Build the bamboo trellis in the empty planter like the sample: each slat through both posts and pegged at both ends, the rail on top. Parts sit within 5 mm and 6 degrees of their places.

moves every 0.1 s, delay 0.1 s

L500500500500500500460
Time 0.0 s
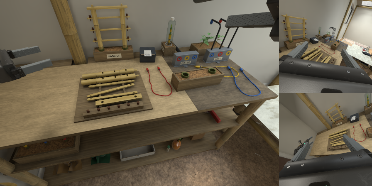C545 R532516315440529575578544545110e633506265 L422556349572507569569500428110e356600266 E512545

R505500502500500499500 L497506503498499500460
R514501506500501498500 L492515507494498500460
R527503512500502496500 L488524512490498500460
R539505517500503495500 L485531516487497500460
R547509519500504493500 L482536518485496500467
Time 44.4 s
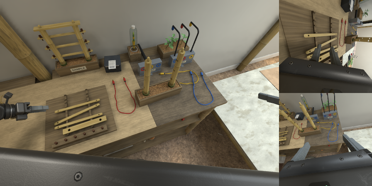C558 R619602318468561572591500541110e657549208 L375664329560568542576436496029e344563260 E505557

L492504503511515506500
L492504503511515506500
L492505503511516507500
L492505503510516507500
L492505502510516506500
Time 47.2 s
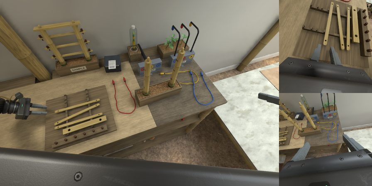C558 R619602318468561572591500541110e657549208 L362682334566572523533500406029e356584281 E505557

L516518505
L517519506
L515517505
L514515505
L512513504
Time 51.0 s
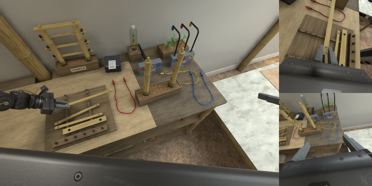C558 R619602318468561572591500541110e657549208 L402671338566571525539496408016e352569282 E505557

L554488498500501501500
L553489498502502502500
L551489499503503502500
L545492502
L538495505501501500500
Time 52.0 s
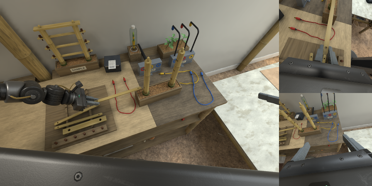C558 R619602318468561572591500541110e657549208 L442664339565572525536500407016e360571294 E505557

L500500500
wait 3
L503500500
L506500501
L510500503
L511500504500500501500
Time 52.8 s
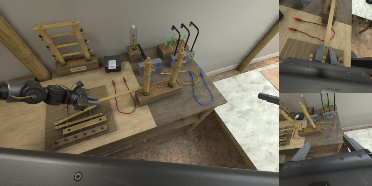C558 R619602318468561572591500541110e657549208 L444664339565572525536500407016e360572295 E505557

L512500504
L513500505
L517500506
L523500508e515502517
L529500511
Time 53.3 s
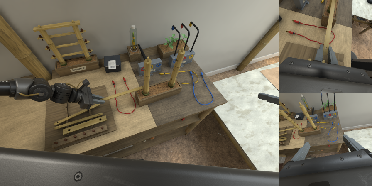C558 R619602318468561572591500541110e657549208 L451664342565572525536500407016e364573299 E505557

L533500513
L534500513
L534500513
L534499513
L533500512
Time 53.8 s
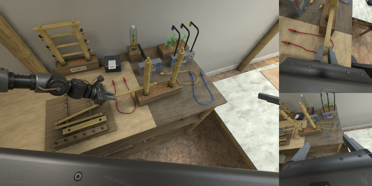C558 R619602318468561572591500541110e657549208 L467664348564572525536500407016e376576310 E505557

L533500512
L530500511
L523499509
L515499506
L507500503
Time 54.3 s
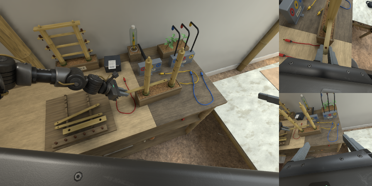C558 R619602318468561572591500541110e657549208 L483664354564572525536500407016e388579318 E505557

hold
hold
hold
hold
hold
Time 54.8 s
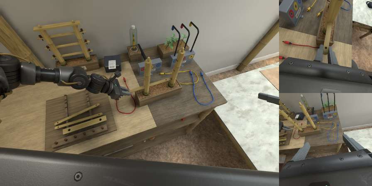C558 R619602318468561572591500541110e658549208 L485664355564572525536500407016e390580319 E505557

L501499500
L503499501
L506500503
L509500504
L511500504e512498507
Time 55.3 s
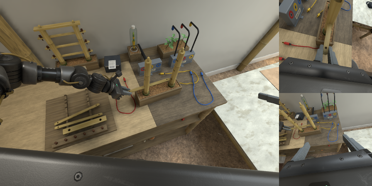C558 R619602318468561572591500541110e658549208 L486664356564572525536500407016e391580320 E505557

L512500505e512498507
L514500505
L517500506
L520500508
L523500509
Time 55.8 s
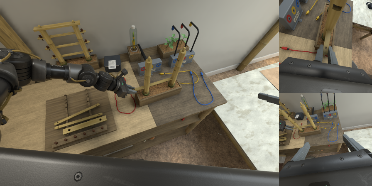C558 R619602318468561572591500541110e658549208 L494664359564572525536500407016e398580323 E505557

L523500509500500500500
L520500508
L515500506
L508500503
hold
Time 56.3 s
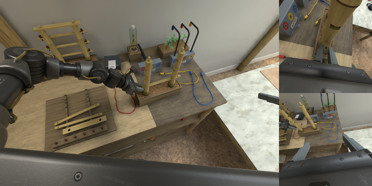C558 R619602318468561572591500541110e657549208 L503664362564573525536500407016e407581326 E505557

hold
hold
L501500500500500500515
hold
hold
hold
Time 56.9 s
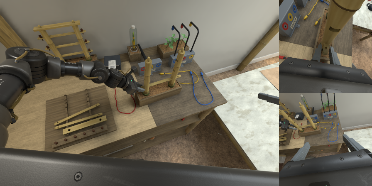C558 R619602318468561572591500541110e657549208 L504664362564573525536500407031e408581327 E505557

L498499499
L493493497
L487486495500500500491
L479478493
L472476489
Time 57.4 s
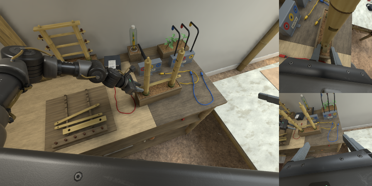C558 R619602318468561572591500541110e657549208 L501661361564573525536500407031e405579326 E505557

L461485485499500500500
L453498481497500499500
L448506479496500499500e456494476
L445508478497500499500e456495472
L446508478497500499500e458495470
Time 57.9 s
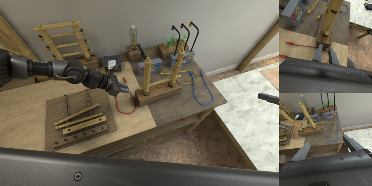C558 R619602318468561572591500541110e657549208 L481656353565573523536497407022e385573318 E505557

L446508477497500498500e460497467
L447508477e463496466
L447508479499500499500e466493466
L446508479499500499500
L446508479
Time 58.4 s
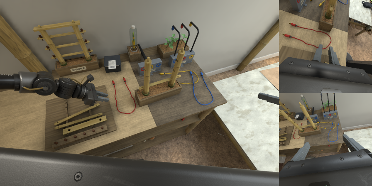C558 R619602318468561572591500541110e657549208 L453660342566572520536493407022e365571301 E505557

L447508478
L446508478
L446508479500500499500
L446508479
L446508479501500500500
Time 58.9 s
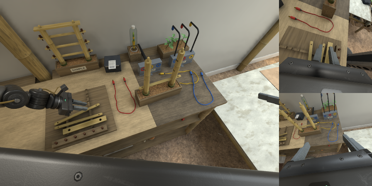C558 R619602318468561572591500541110e657549208 L425664330567571520536492407022e352567283 E505557

L447508479
L446508479502501501500
L447508479502501501500
L447508480502501501500
L446508479502501501500
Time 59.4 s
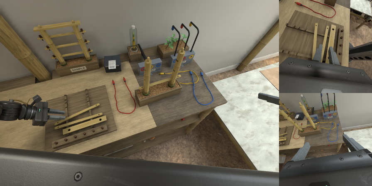C558 R619602318468561572591500541110e657549208 L397668319567571521535495407022e346564268 E505557

L447508479503501502500
L449510480503501502500
L464517486502501501500
L480524492
L494524498
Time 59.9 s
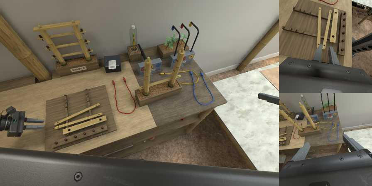C558 R619602318468561572591500541110e658549208 L372674309566572523534500406022e345565263 E505557

L501519501
L502510501501500501500
L501503500
L500500500
hold
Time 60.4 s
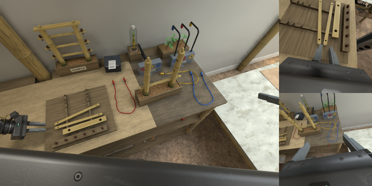C558 R619602318468561572591500541110e657549208 L370682309565572524533501406022e347571266 E505557

hold
hold
hold
hold
L501507498
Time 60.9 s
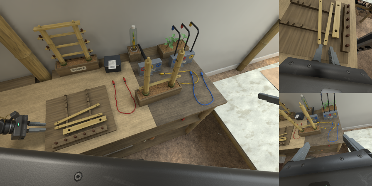C558 R619602318468561572591500541110e657549208 L371682309565572524533501406022e347571266 E505557

L502516497
L502522497
L502524497
L502522498
L502517499
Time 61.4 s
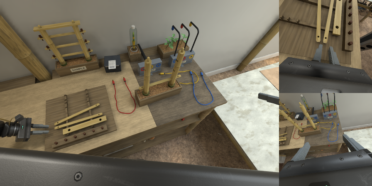C558 R619602318468561572591500541110e657549208 L371690308565572523533500406022e349579268 E505557

L504510502
L506505503
L507501505
L508500505
L510500505
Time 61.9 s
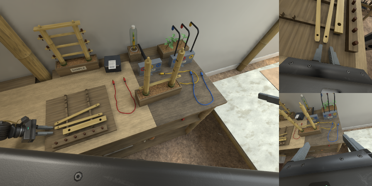C558 R619602318468561572591500541110e657549208 L374695308565572524533501406022e352584270 E505557

L511500504
L512500504
L512500504
L512500504
L510500504
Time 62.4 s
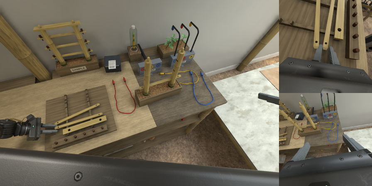C558 R619602318468561572591500541110e657549208 L379695311565572524533501406022e352583271 E505557

L507500502
hold
L500500500
L500500500499500500478
hold
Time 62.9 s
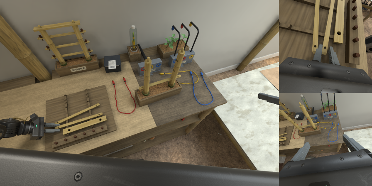C558 R619602318468561572591500541110e657549208 L382695312565572524533501406022e352583272 E505557

L500500500500500500500
hold
hold
hold
L500498500
L500493500
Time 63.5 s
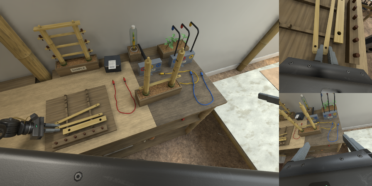C558 R619602318468561572591500541110e657549208 L382695312565572523533500406016e352583272 E505557

L500486500
L500479500
L500474500
L500472500
L500472500
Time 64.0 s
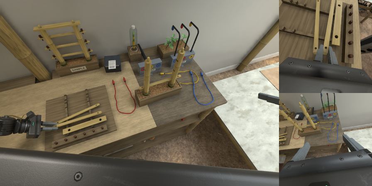C558 R619602318468561572591500541110e657549208 L382687312565572523534500406016e349575270 E505557

L500478499
L500485500
L501492500
hold
hold
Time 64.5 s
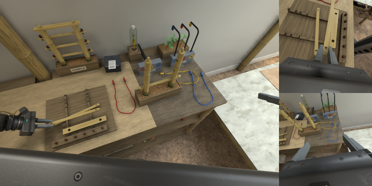C558 R619602318468561572591500541110e657549208 L382677312565572523534500406016e346567266 E505557

hold
L507496503500499499500
L516490507499499499500
L528483513498498498500
L537478517498498498500
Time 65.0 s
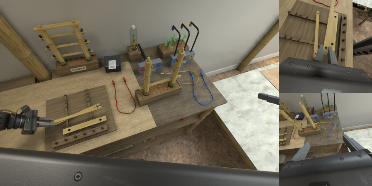C558 R619602318468561572591500541110e658549208 L387675314566572524535499406016e346566266 E505557

L543474519498498498500
L545472520498498498500e501492508
L546472520e503492514
L546473520e504495515
L546473520500501500500
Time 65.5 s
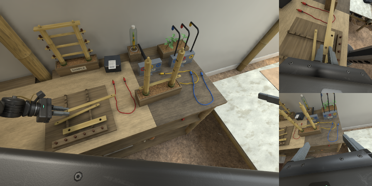C558 R619602318468561572591500541110e657549208 L409661324567571524538495407016e346562269 E505557

L547472521
L546472521502502501500
L544475520503502502500
L540481518503501502500
L535487515
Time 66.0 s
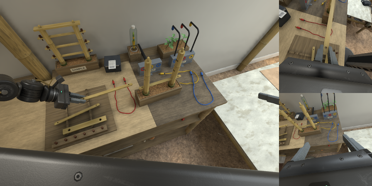C558 R619602318468561572591500541110e657549208 L432648335566572524535499407016e350562280 E505557

L526494511501500500500
L518498506
L509500503
hold
hold
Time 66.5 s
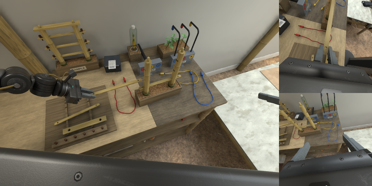C558 R619602318468561572591500541110e657549208 L443645339565572525535500406016e354563289 E505557

hold
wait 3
L503500501
L506500502
L509500503500500501500
L511500504
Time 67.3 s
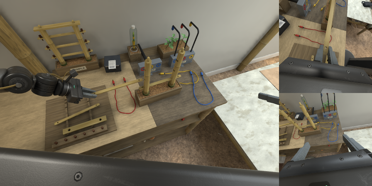C558 R619602318468561572591500541110e657549208 L444645340565572525535500406016e355563290 E505557

L512499505
L513499505
L517500506
L523500508e515502520
L529500511e519502524
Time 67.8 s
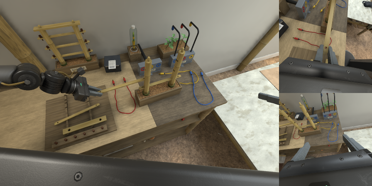C558 R619602318468561572591500541110e658549208 L452645342565572525535500406016e359565295 E505557

L532500513
L535500513
L535500513
L534499512
L534499513
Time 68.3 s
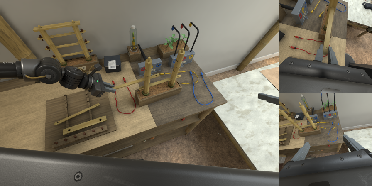C558 R619602318468561572591500541110e657549208 L469646349565572525535500406016e370567308 E505557

L532500512
L529500511
L523499508e519500514
L516499505e514499510
L507499503e507499505
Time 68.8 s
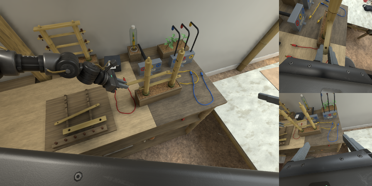C558 R619602318468561572591500541110e657549208 L483646354565572525535500406016e383569318 E505557

L502500501
hold
hold
hold
L503500502
L506500503
